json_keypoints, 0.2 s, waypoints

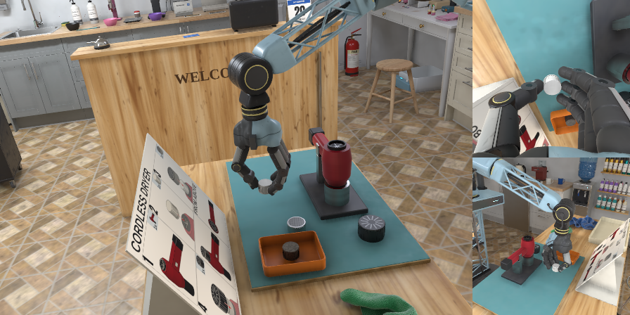R 876 -83 98, -4 0 -100, -98 18 4, 31, tips 0 -26 175, 30 21 177, 0 29 178, -30 23 177. Camera 861 810 634, 8 -88 -46, -99 -3 -10
{"arm": {"points": [880.9, -83.4, 217.6, 901.5, -87.8, 96.7, 851.0, -78.7, 98.7], "thumb": [0.0, -25.8, 174.8], "index": [30.3, 21.2, 176.8], "middle": [0.0, 28.8, 178.2], "ring": [-30.3, 22.8, 177.0]}}

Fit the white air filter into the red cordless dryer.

{"arm": {"points": [852.3, -84.6, 272.4, 865.1, -87.4, 151.7, 829.3, -81.0, 153.2], "thumb": [0.0, -20.8, 173.0], "index": [30.3, 20.6, 176.9], "middle": [0.0, 20.6, 176.1], "ring": [-30.3, 22.3, 176.9]}}
